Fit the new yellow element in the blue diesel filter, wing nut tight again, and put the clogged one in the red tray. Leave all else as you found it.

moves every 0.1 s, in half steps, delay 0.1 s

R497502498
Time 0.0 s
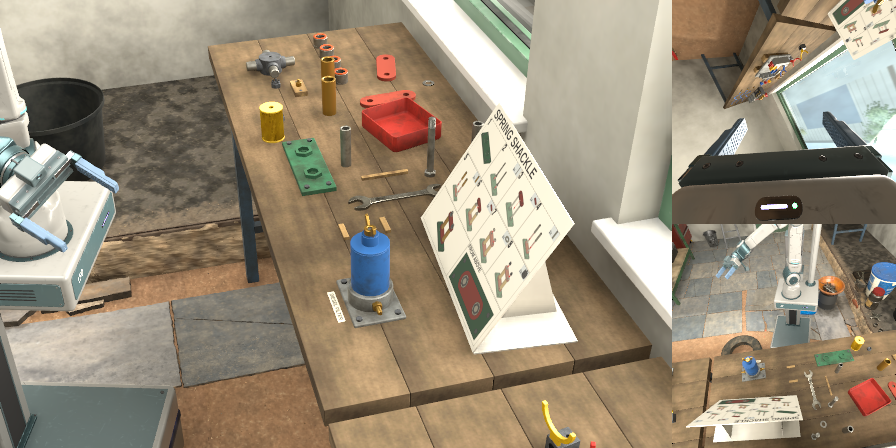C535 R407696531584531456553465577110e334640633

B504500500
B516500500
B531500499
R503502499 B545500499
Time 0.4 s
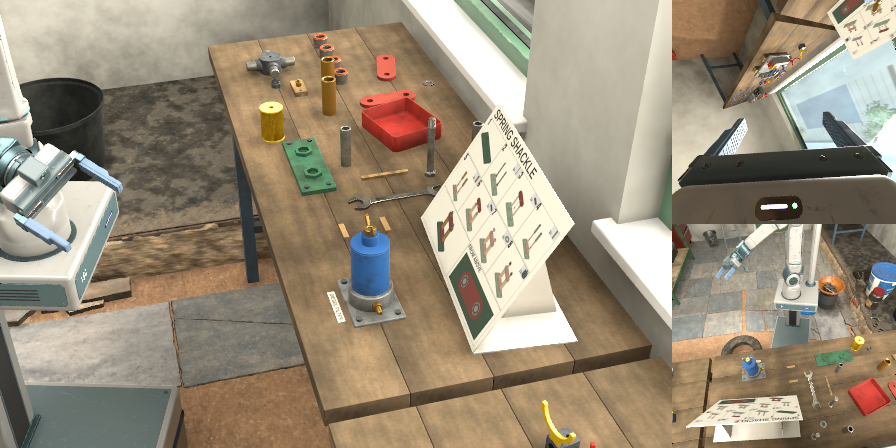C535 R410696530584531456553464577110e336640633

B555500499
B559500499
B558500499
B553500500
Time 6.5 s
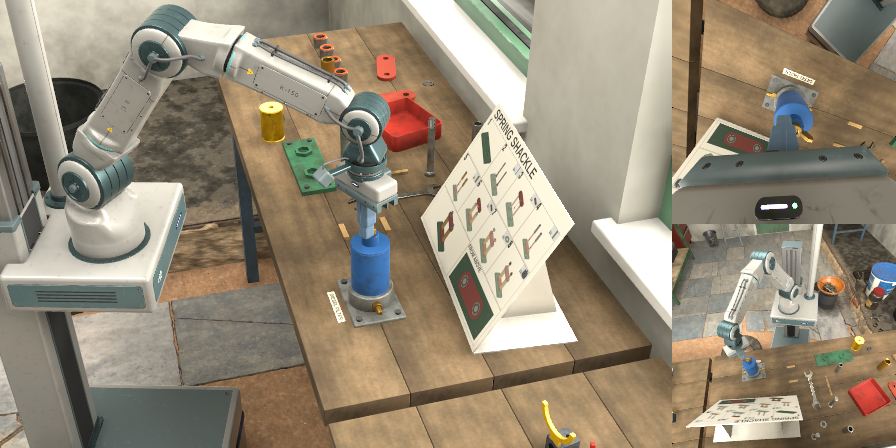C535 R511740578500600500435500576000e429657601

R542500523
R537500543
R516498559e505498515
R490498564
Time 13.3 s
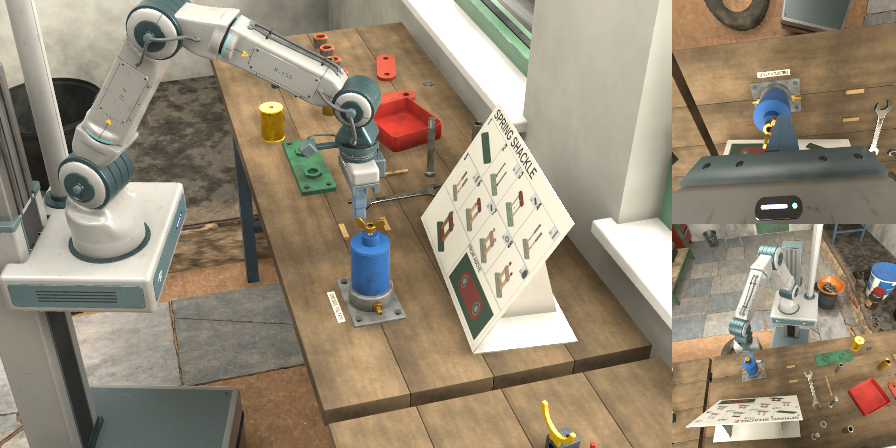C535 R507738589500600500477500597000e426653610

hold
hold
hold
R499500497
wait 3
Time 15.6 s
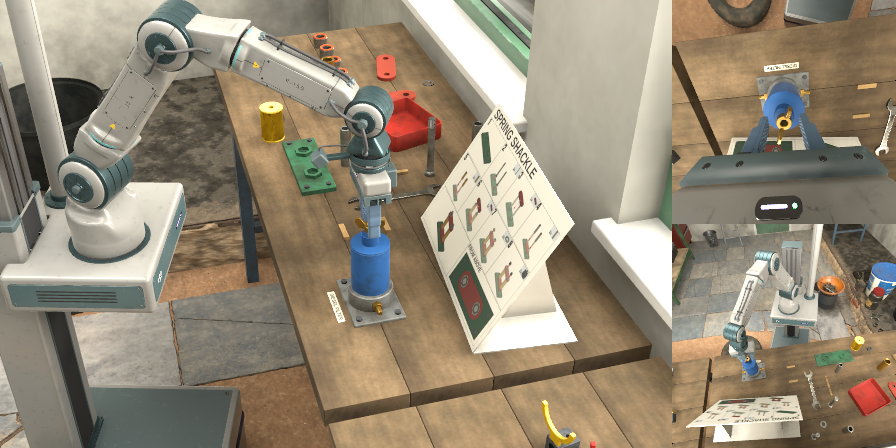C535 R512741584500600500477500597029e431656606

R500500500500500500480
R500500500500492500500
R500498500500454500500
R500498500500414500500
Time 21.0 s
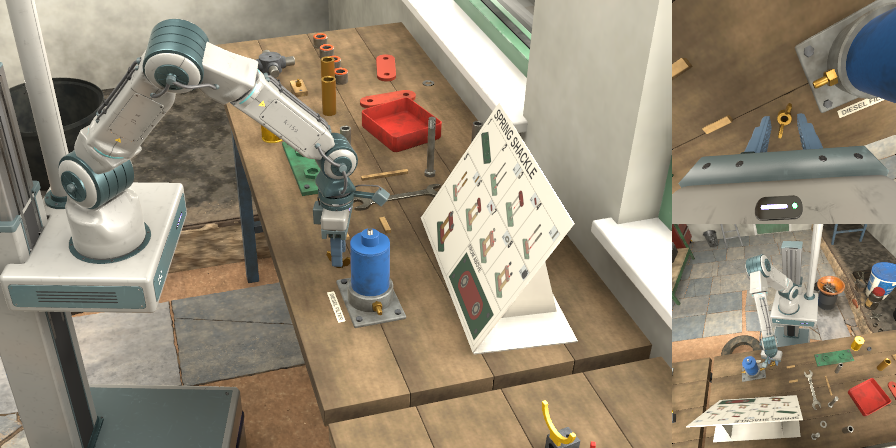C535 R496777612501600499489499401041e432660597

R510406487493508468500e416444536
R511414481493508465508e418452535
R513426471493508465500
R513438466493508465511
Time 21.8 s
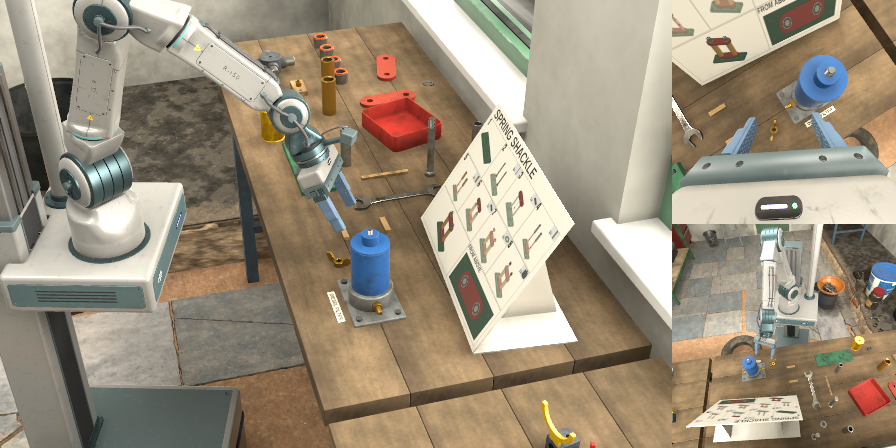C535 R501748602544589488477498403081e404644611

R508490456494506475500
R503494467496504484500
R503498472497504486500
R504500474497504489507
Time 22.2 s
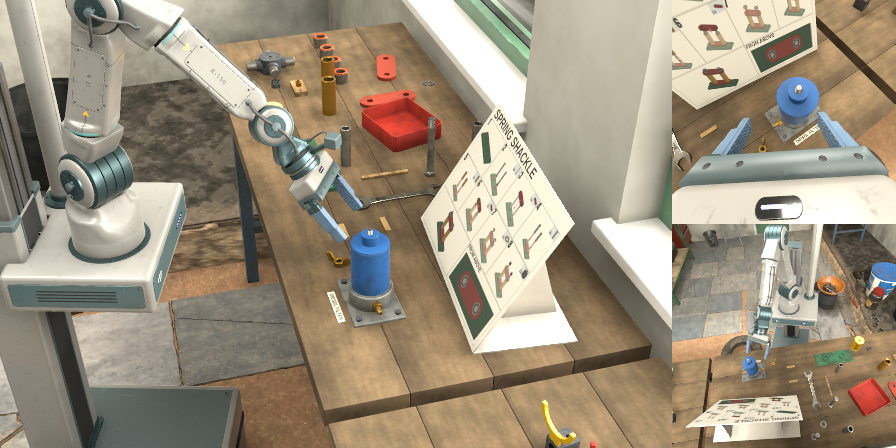C535 R503745593559579482473499404096e402643614

R501502482498502492500e514500532
R498504485499502495500e515502537
R501500487499502495500e516502540
R501492487497502493500e510502538
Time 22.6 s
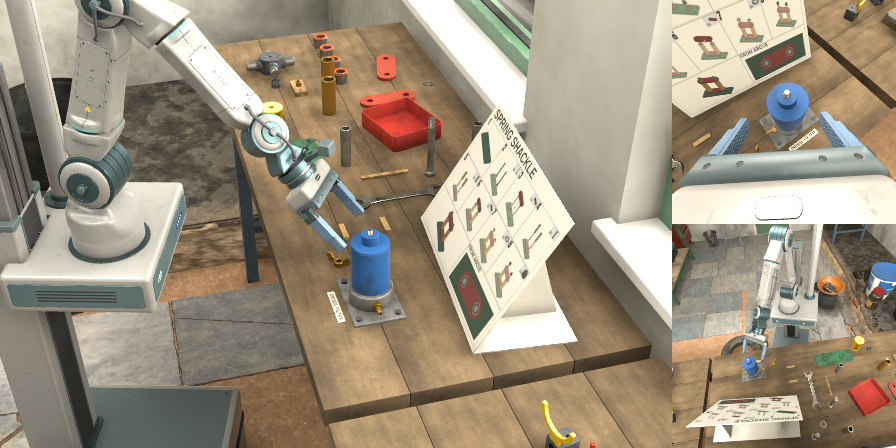C535 R503746588564574480471500404103e404643620

R501490491
hold
hold
hold
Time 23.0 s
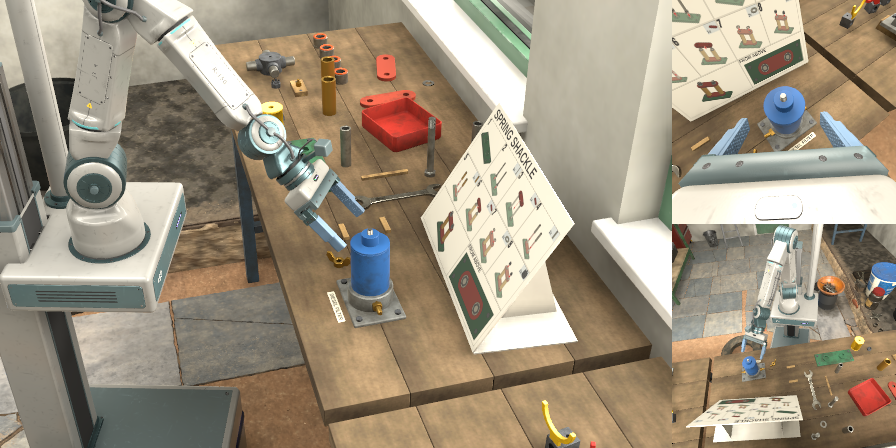C535 R503745587566572479470500405103e405643625

R519520492
R539542486
R552556483
R550554483
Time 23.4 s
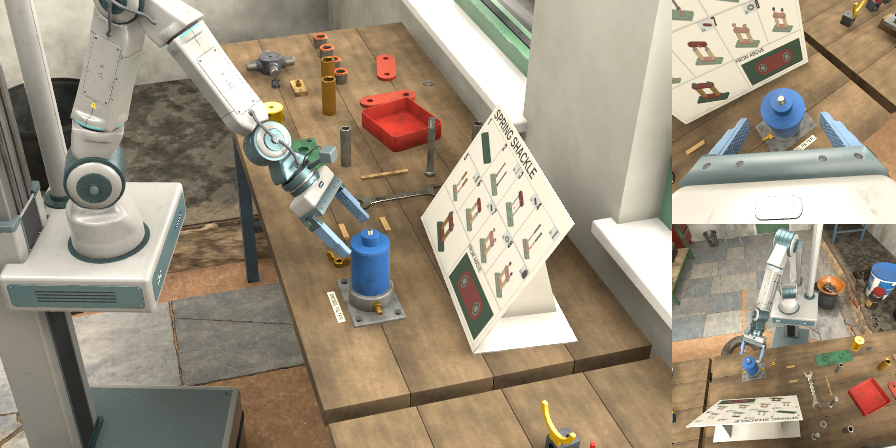C535 R507749585566572479470500405103e412645627

R539544486499500497500
R528532489
R515514495
hold
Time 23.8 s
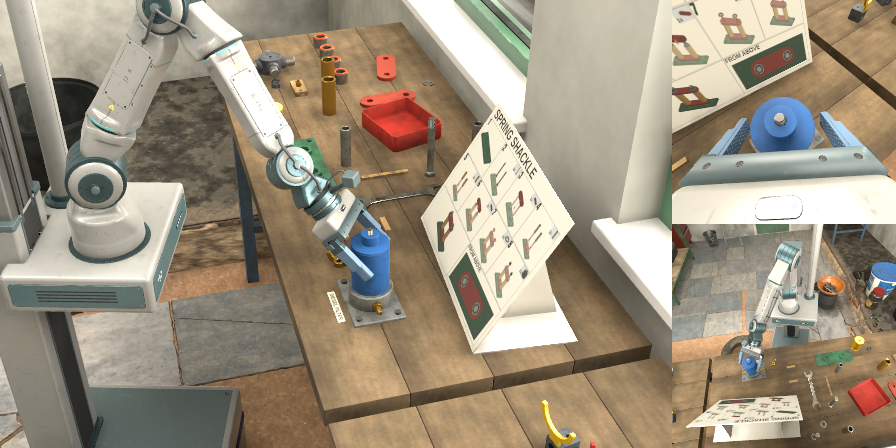C535 R515759583566572479470500405103e428652630

R500500500
R499500502500500500460
R500500500500500500460
R500500500500500500460
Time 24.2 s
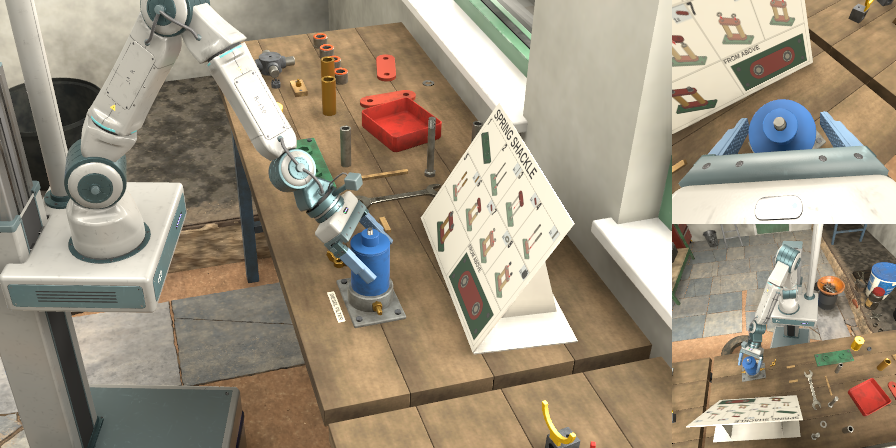C535 R516759582566572479470500405076e428653630

R499500497500500500490
R501500498500500500490
R501500498500500500490
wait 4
R498500499
hold
hold
R498474499
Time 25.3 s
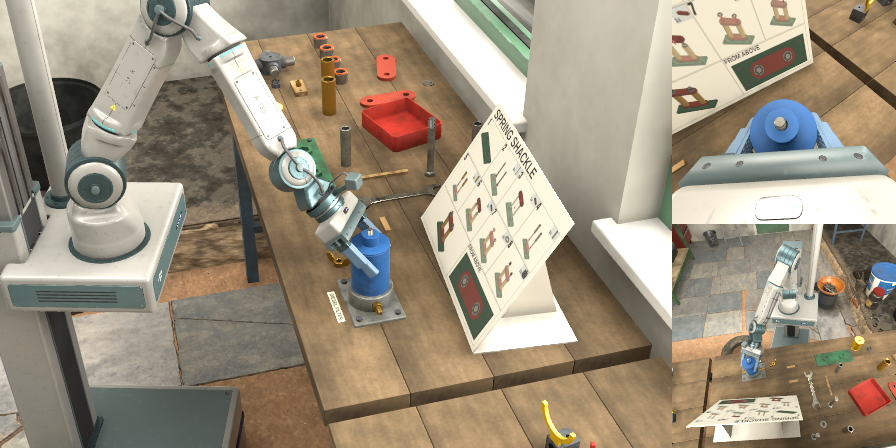C535 R516759582566572479470500405072e428653630

R498448499502500501500
R498444499
R501458498
R500468500e472488481
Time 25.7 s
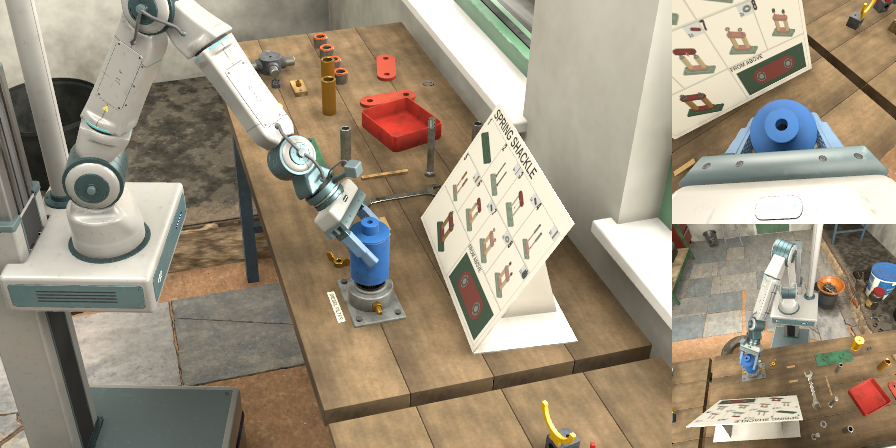C535 R516751582566572479470500405072e419648623

R499468502
R499470502e479492492
R501470498
R502472501
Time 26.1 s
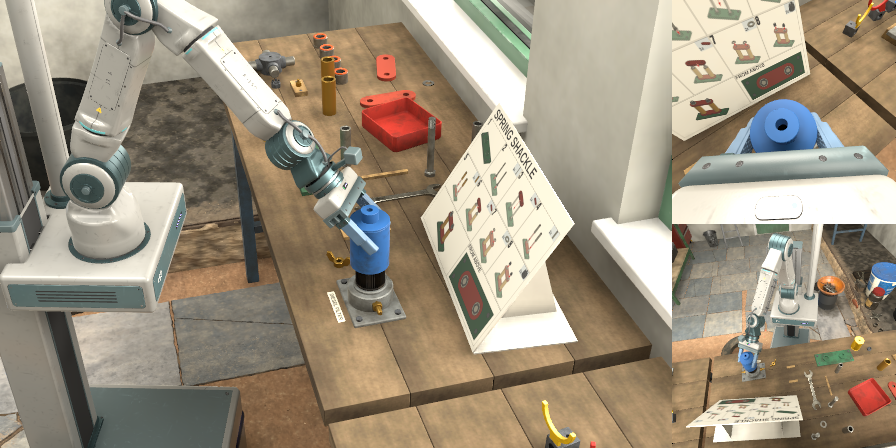C535 R516745582566572479470500405072e415646620

R501466503
R499450502497500501500
R497434501
R498426499
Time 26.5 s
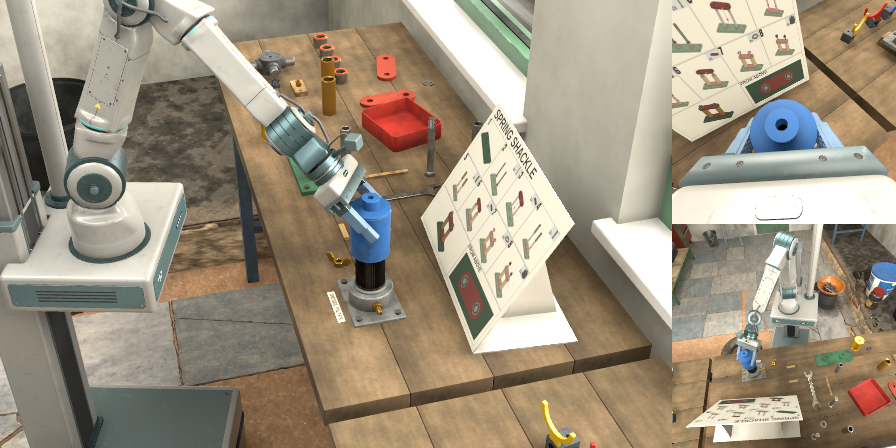C535 R516738582566572479470500405072e413645627

R499430495500502500500
R500440484500504500500
R499462462500508500500
R499486436500510500500
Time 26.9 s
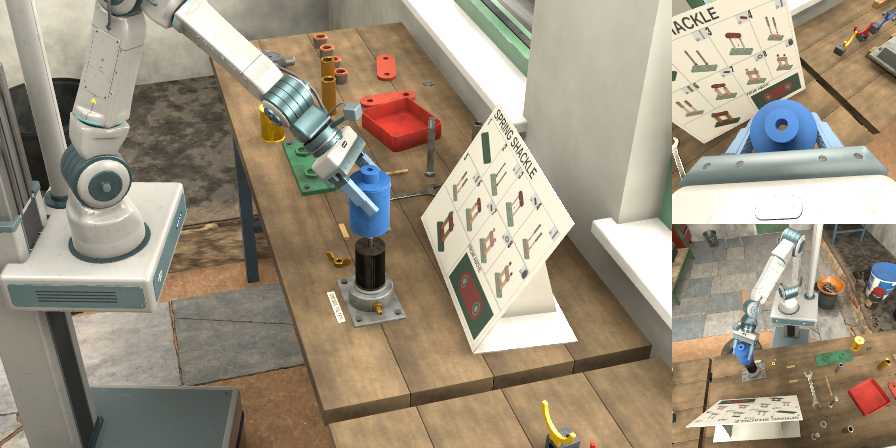C535 R516723580566572478469499405072e409644634

R500510411500512500500
R498526398500512500500
R499540397500512500500
R498550398499512497500
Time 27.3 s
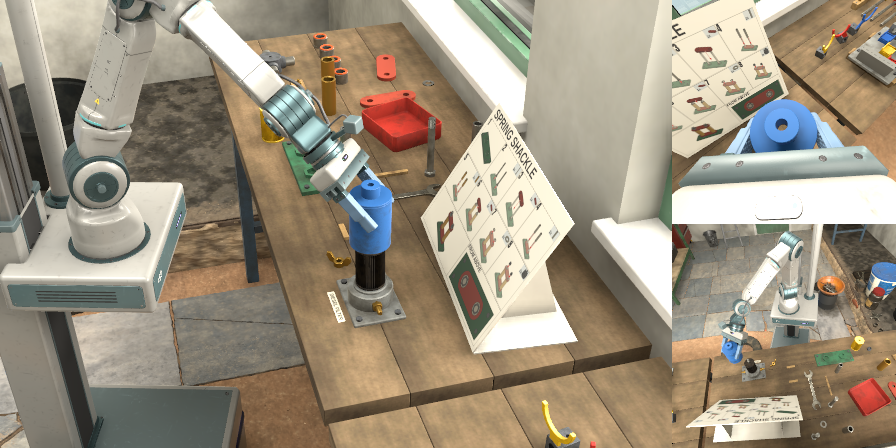C535 R516725565563572473462499408072e416646630

R497562407498514499500
R497574416500514500500
R498586433500512500500
R496596444500512500500
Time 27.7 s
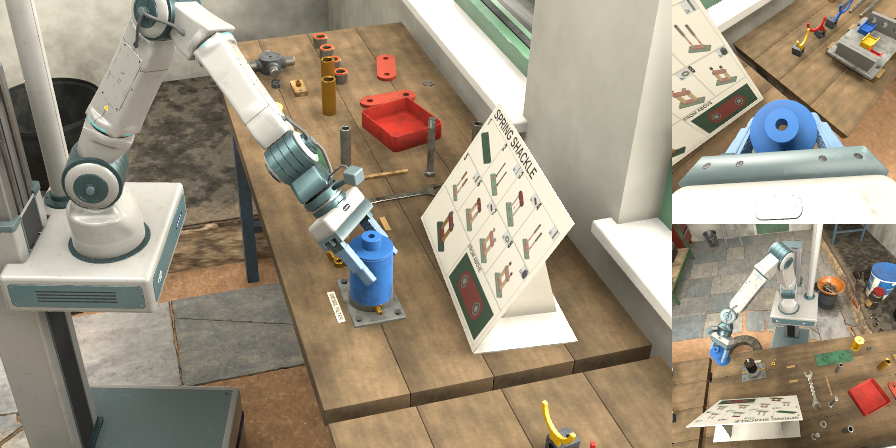C535 R516737545561572467453500412072e428652620

R495600462500510500500
R497598477500508500500
R497584489500506500500
R498564496500504500500
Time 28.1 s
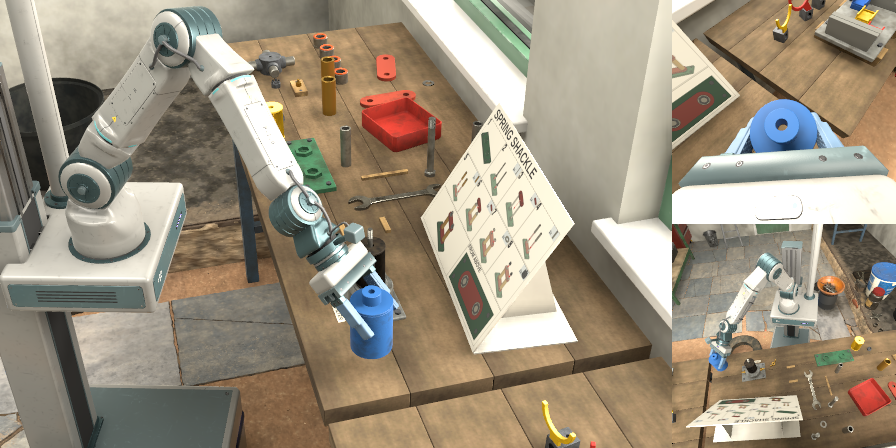C535 R515758536559572463447500415072e437660609

R500544500
R500526500500502500500
R499512502
R497504501500500500522
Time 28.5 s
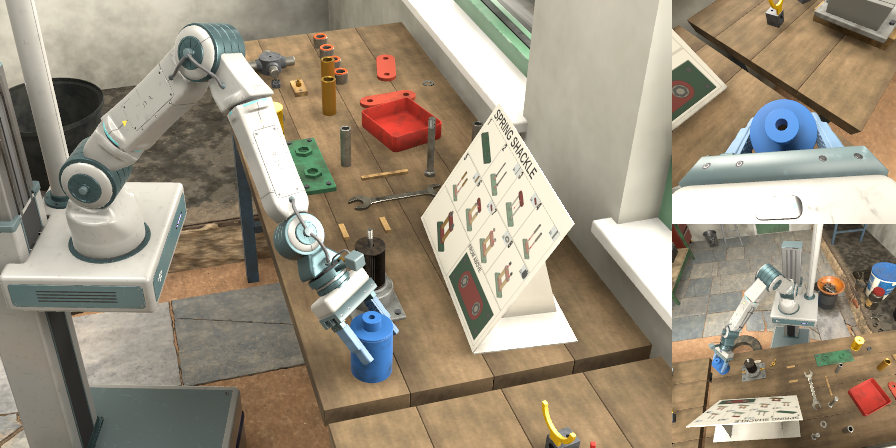C535 R515768535558572462445500417072e445666610

R499502502500500500500
hold
hold
hold
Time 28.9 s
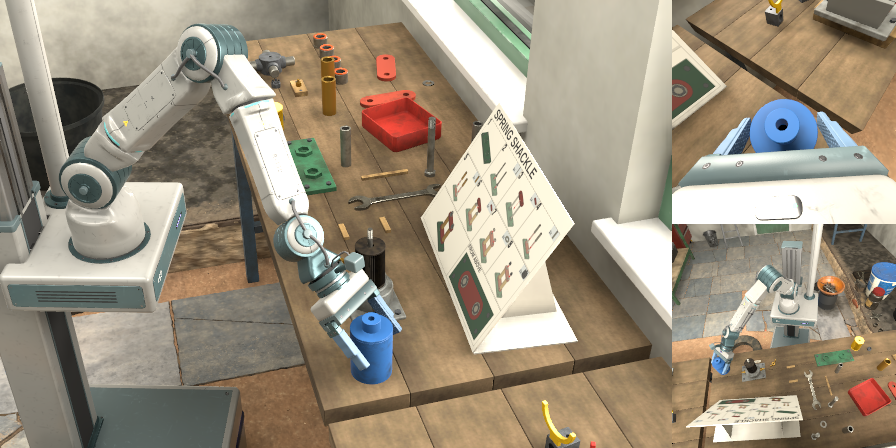C535 R515769535558572461445500417094e446667611

hold
R484480511500498500500
R467458524500496500500
R451438543500494500500
R447434557499492497500
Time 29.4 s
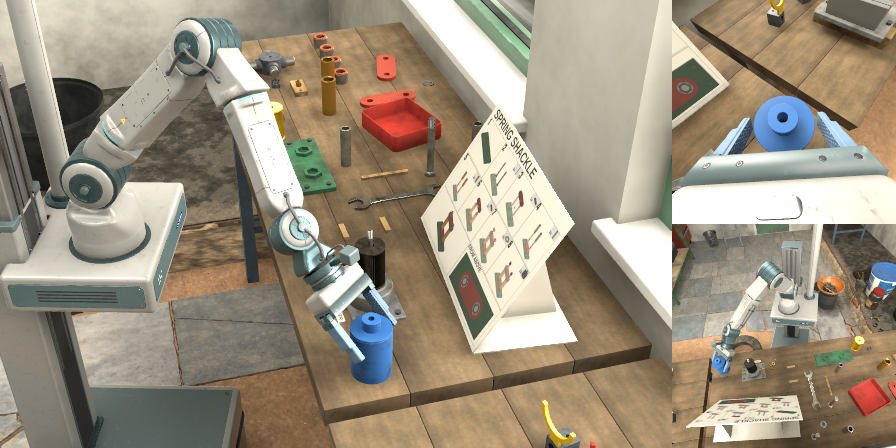C535 R512765537558572462446500416094e441663612

R449434570499488497500
R453440582501486498500
R465450593500486500500
R478458603498486499497
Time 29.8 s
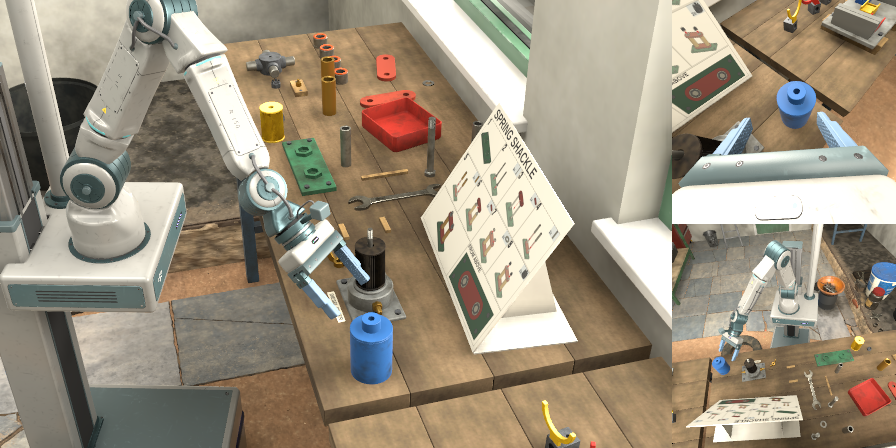C535 R500750554563571467454501411094e417647620

R492468610498484499500
R501478610499484497500
R510492599501486498500
R516504586501486498500
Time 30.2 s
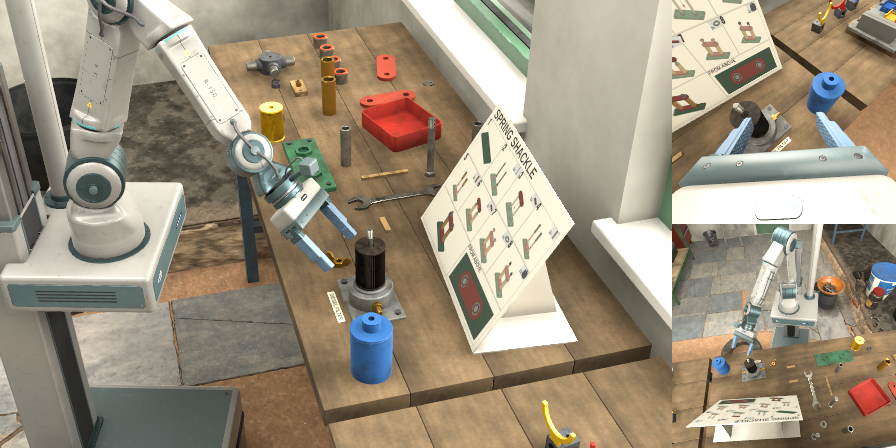C535 R499744574567569473462500407091e406643625

R518516555498490499500
R515522530498494499500
R509516512
R503506502
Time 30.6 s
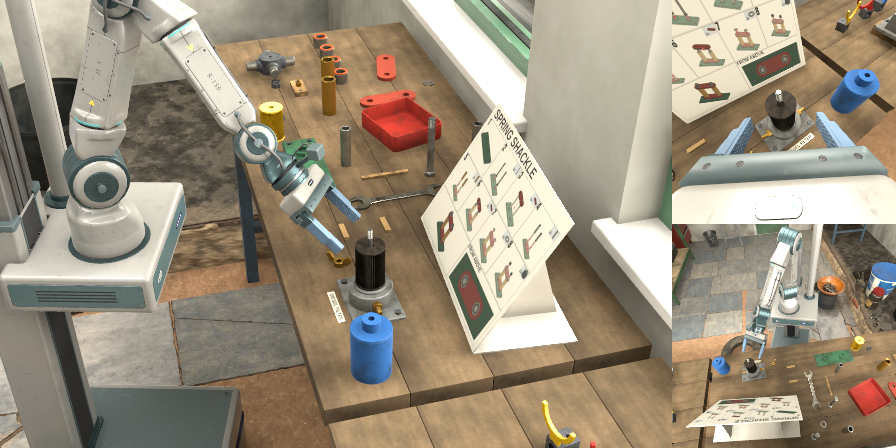C535 R502747587569569477469500405091e408644630

hold
hold
R520520493
R539540489e573530518
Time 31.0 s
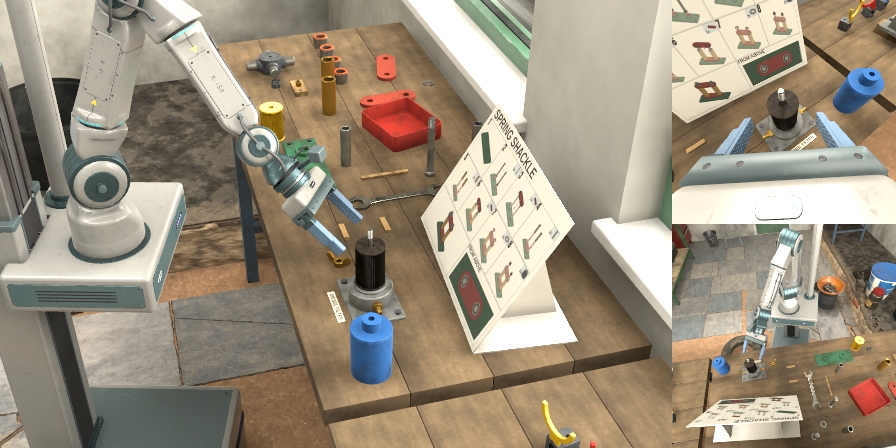C535 R502748587569569478470500405091e409644631

R554554484e591542520
R554554484e588544513
R542544485e570538507
R530530490e546528504
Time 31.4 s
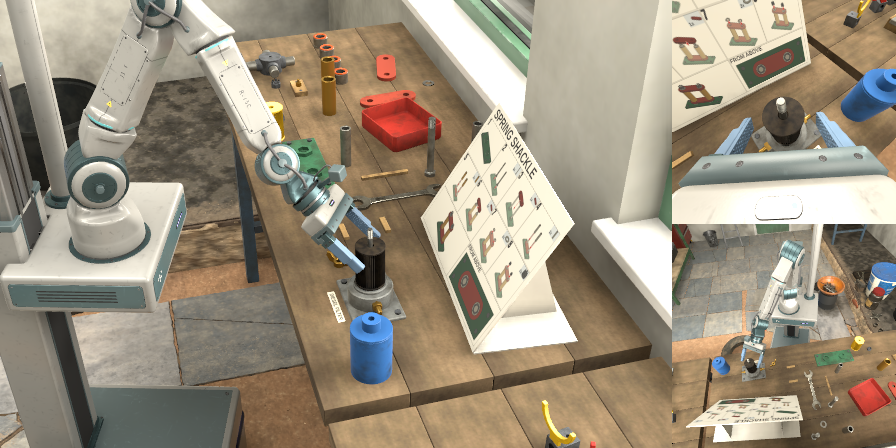C535 R512757584569569478469500405091e426652634

R514514497e522514502
Re507506500
hold
R500500500500498500462
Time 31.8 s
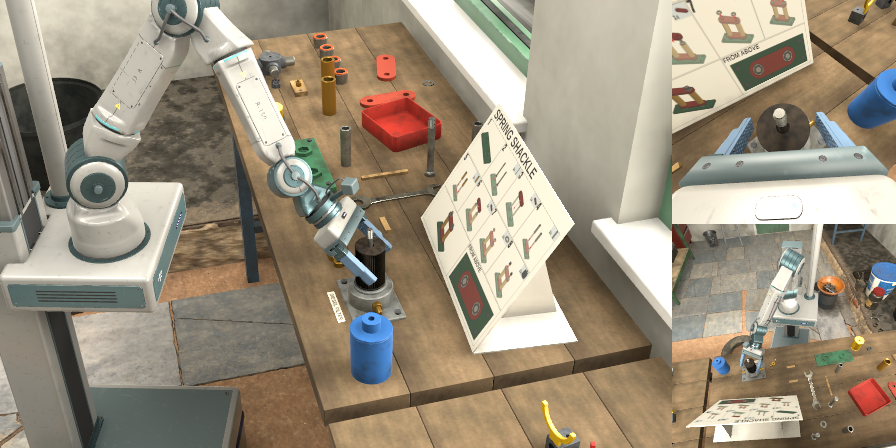C535 R516761582569569478469500405091e432655634

hold
hold
hold
hold
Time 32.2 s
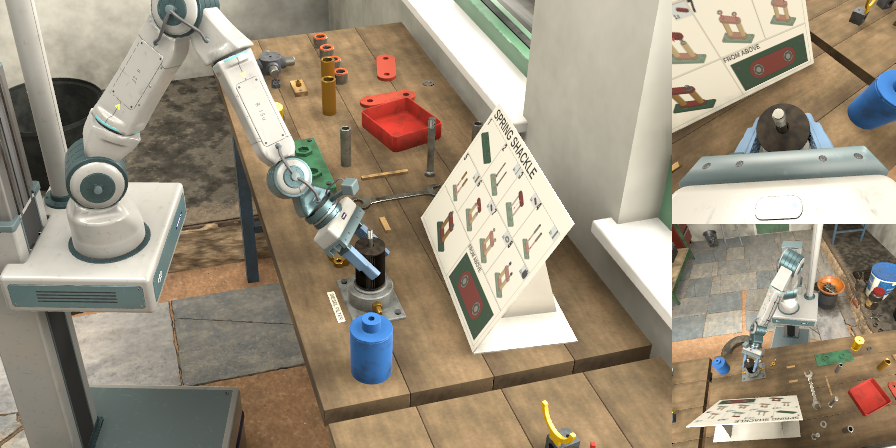C535 R516761582569569478470500405056e432655634

R500500500500500500495
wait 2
R500472500
R500442500
R497414501
R498408499502500501500
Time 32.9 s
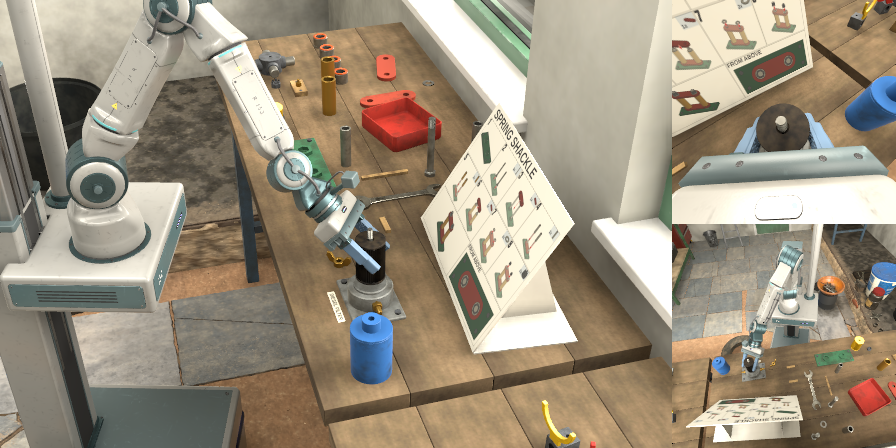C535 R516754583569569478470500405056e423650629

R500424500e432470454
R498450499e458484473
R499470502e472490474
R503470499498500499500e479492488
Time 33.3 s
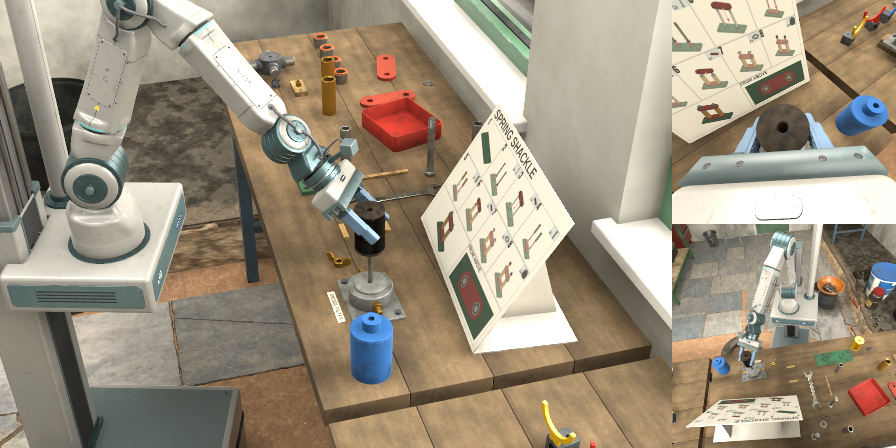C535 R516741583569569479470500405056e413645623

R501468498e488496516
R501470503
R499468502
R499456502
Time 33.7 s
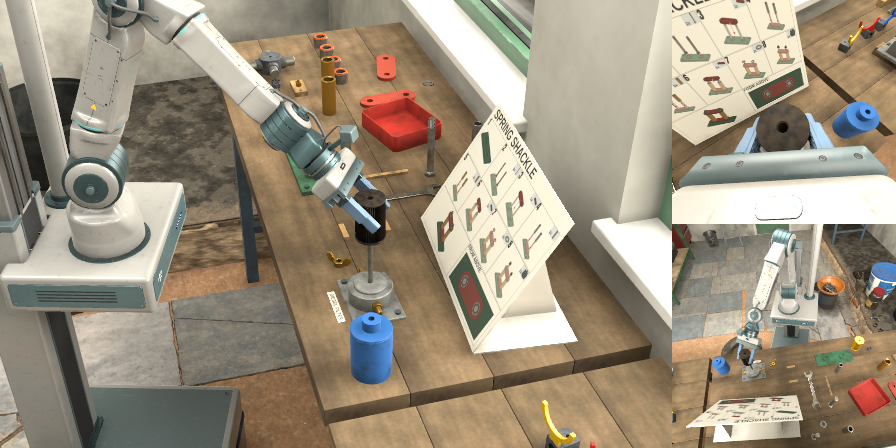C535 R517735583569569478471500404056e410644624

R502450508500498500500
R510456527500496500500
R519468546500492500500
R528478573500488500500
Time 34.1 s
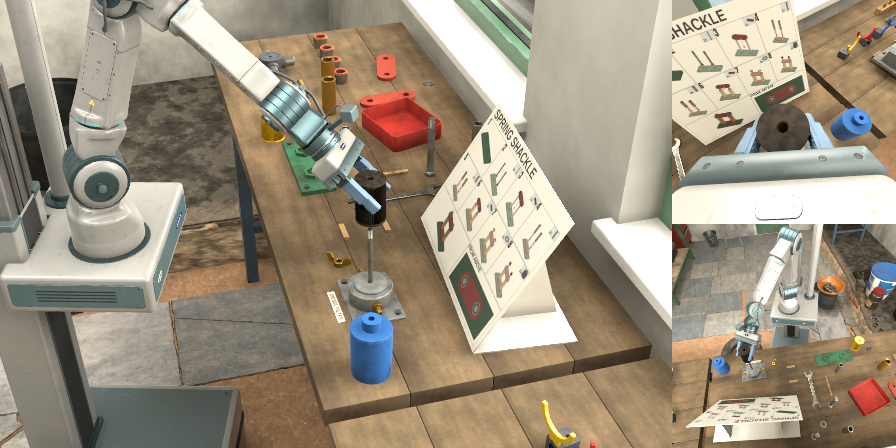C535 R517726585570569479472500404056e407643631

R533488592500486500500
R536494603500486500500
R536496608500484500500
R535496609500484500500
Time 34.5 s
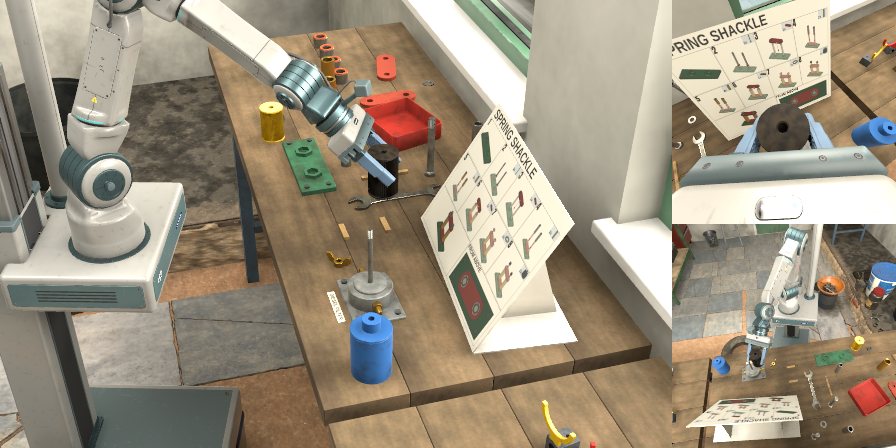C535 R524722602571569486481500402056e407644638

R531496607500484500500e512514554
R530498609500486500500
R529498611500486500500
R525498610501486498500
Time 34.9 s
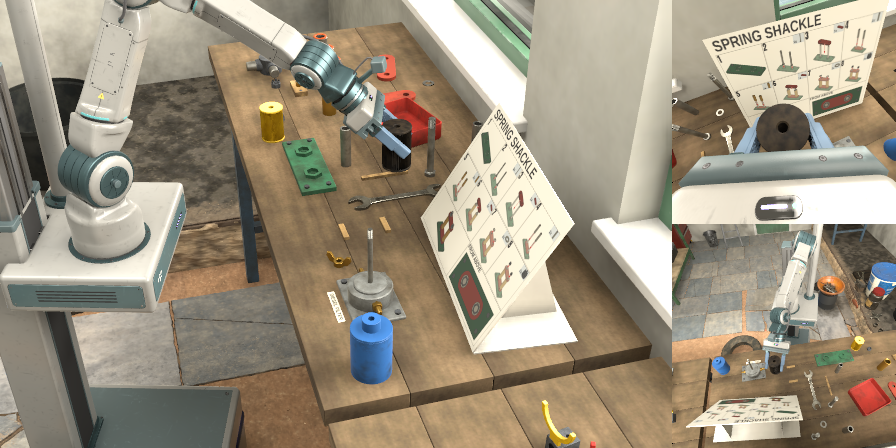C535 R531722625572569494492499400056e410647649

R523498609501484498500
R520498610500486500500
R519498612500486500500
R518498614500486500500
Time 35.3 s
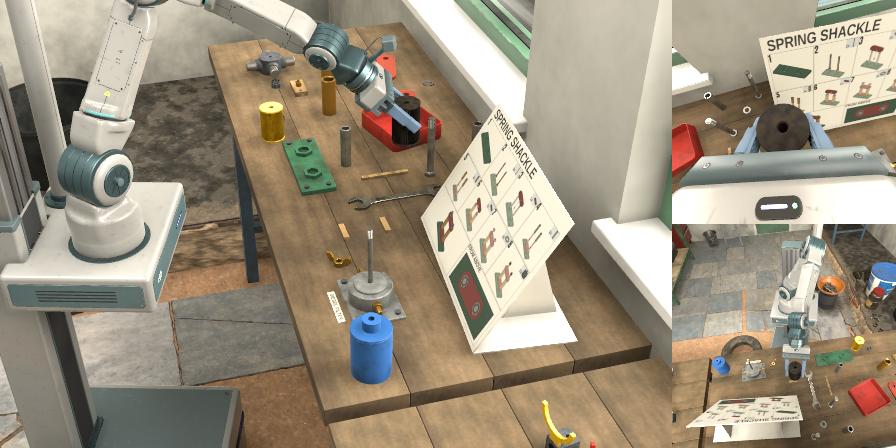C535 R537722651572569502503500400056e412653662

R516498610500486500500
R513498610500486500500
R512498612501484498500
R510498611501484498500
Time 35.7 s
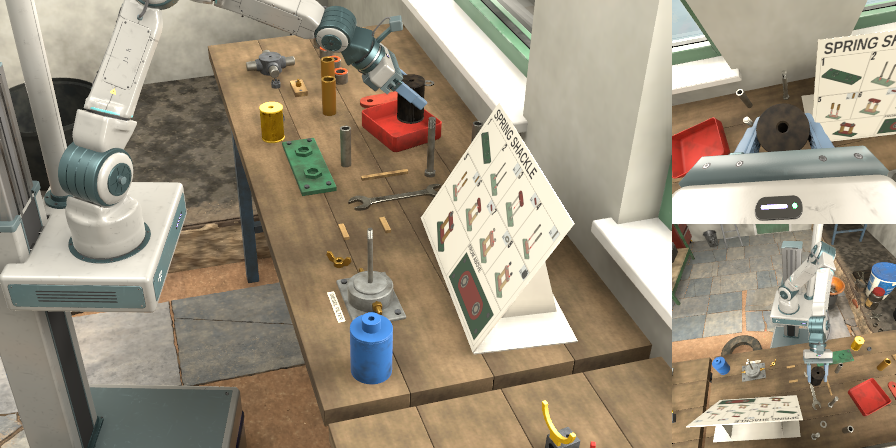C535 R540722672572569508512499401056e413657670

R508498612500486500500
R505500613500486500500
R502504613500486500500
R500508609500486500500
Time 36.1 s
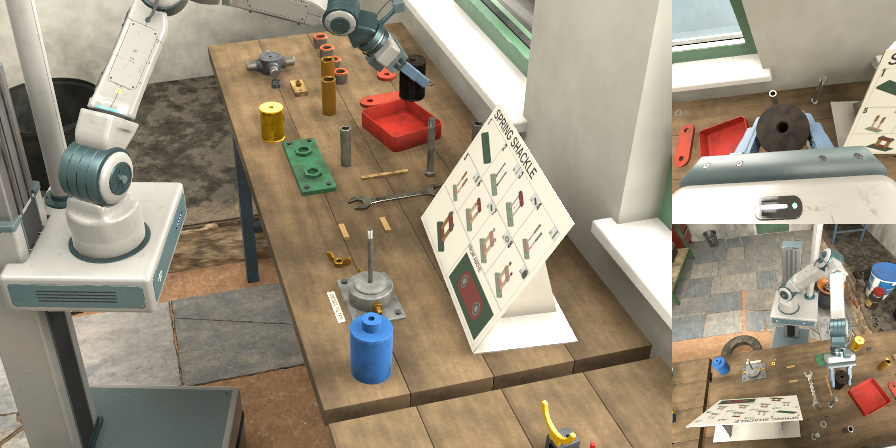C535 R541721696571569516522499403056e414664679

R499512611501484498500
R496518612501484498500
R493524608500484500500
R493534605500484500500
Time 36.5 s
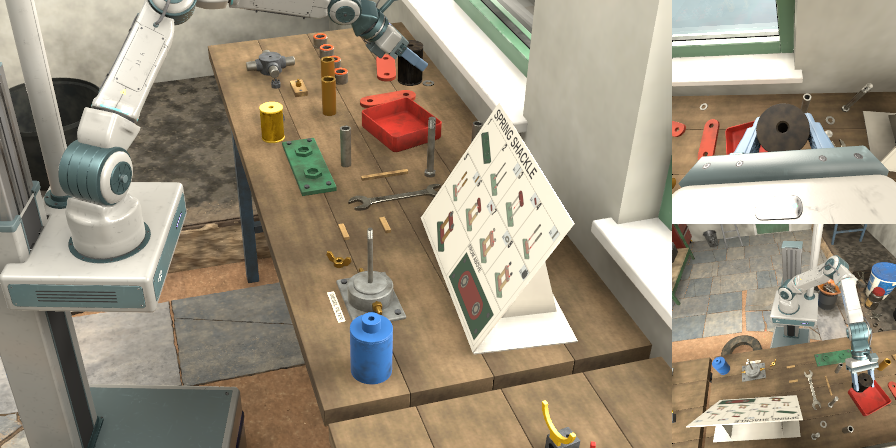C535 R541725722568569524534499406056e416674690

R491544600500484500500
R490560590502484501500
R491570576503486499500
R494574552501488498500
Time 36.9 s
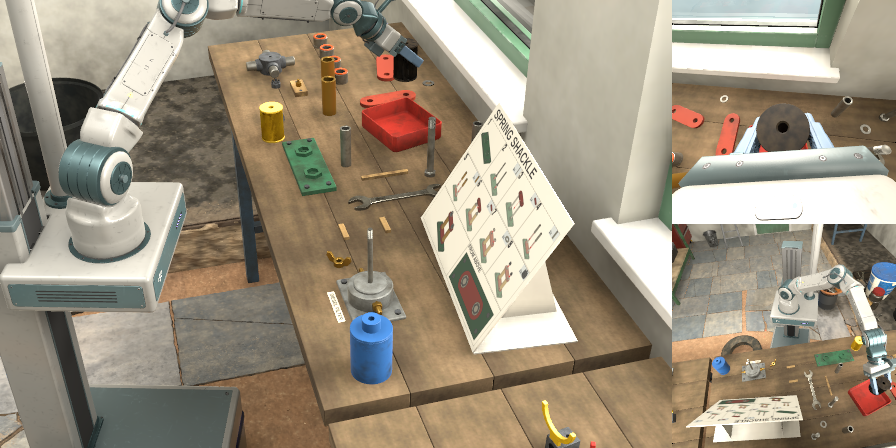C535 R540734740565569531543499410056e419681694

R495570532500490500500
R496554514500492500500
R500536504
R498516499
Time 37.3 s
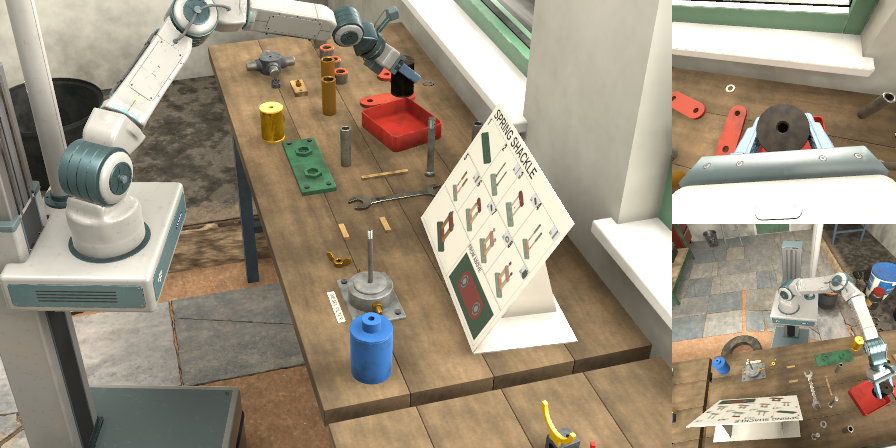C535 R539749749563569536550499413056e423688697

R498506499
hold
hold
R498518496
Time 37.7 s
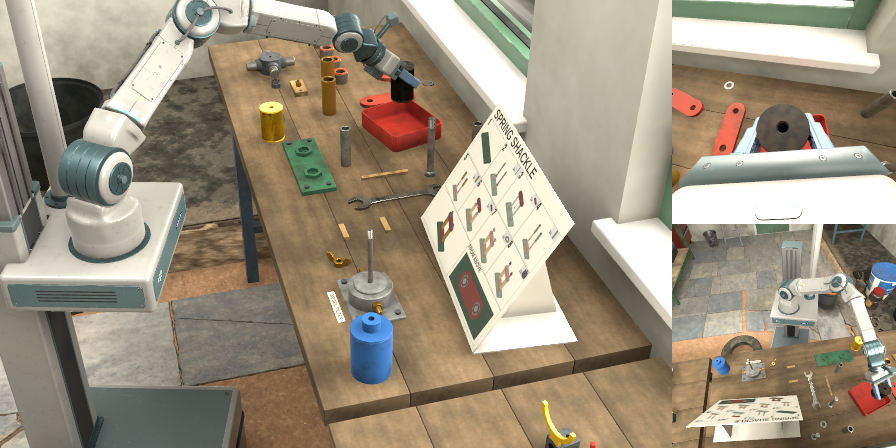C535 R539750749563569536550499413056e423688697

R495540492e509498493
R493560489
R492566486
R493564489
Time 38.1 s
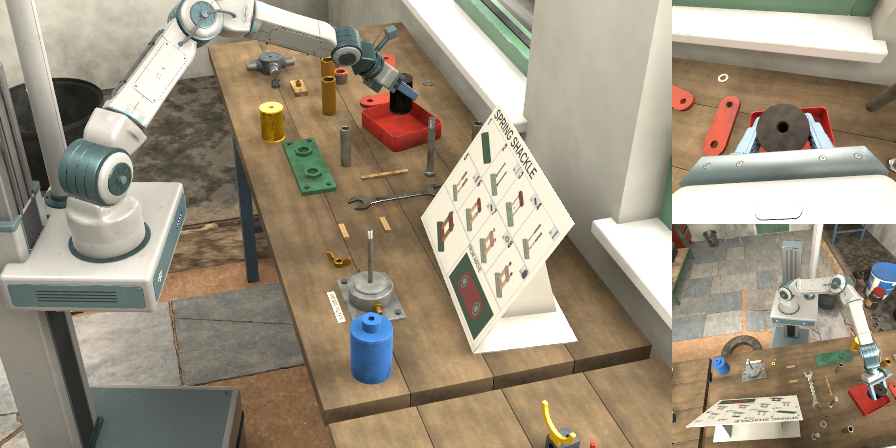C535 R538760747563569536550499413056e424688696

R495554490
R495540492
R498524496
R498512499
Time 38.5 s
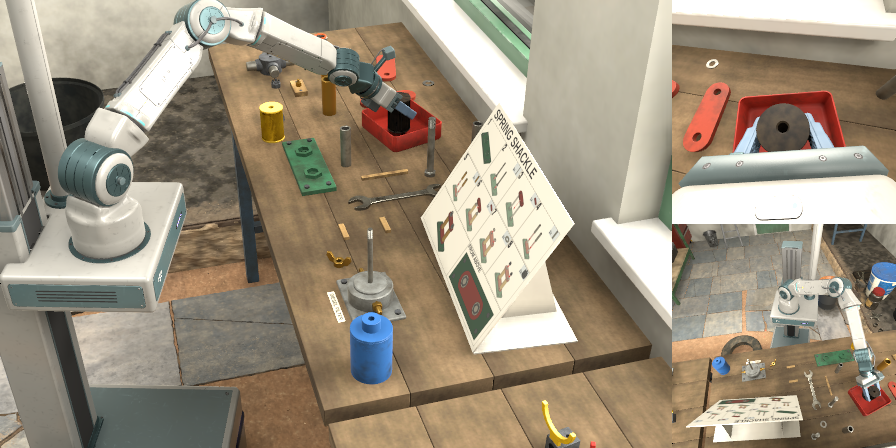C535 R537770746563569536550499414056e428689694

R500506500502500501522
hold
R501500498500500500500
hold
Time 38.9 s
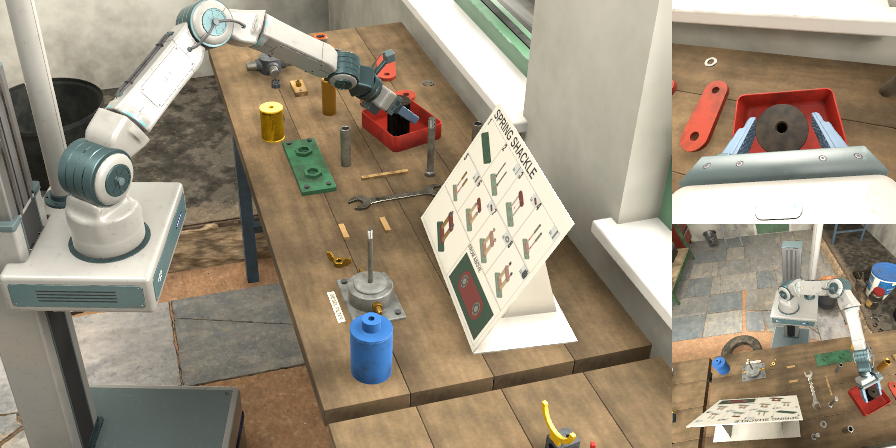C535 R537771746563569537550500414078e429689694

hold
hold
R498470499500498500500
R496440500500496500500
